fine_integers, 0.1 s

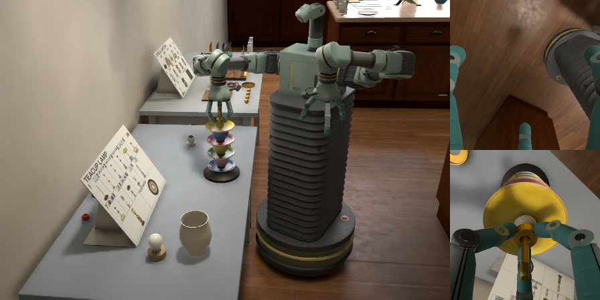R 545 -170 1002, 1 -1 -100, 83 56 0, 24, tips 0 -20 146, 17 10 146, -19 10 146. L 503 258 1071, 0 0 -100, 0 -100 0, 142, tips 0 82 147, 71 -41 147, -71 -41 147. Base. Camera 1850 779 1704, -72 -51 -47, -57 82 -3
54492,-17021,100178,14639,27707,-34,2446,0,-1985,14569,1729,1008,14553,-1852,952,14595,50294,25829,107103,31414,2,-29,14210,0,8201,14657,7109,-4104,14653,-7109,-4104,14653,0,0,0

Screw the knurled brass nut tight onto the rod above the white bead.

54470,-16974,100133,15552,27231,-19,2765,0,-2231,14567,1984,1110,14553,-2005,1059,14596,50291,25856,107101,31420,2,-37,14210,0,8202,14656,7110,-4105,14652,-7109,-4104,14653,-7,-9,3
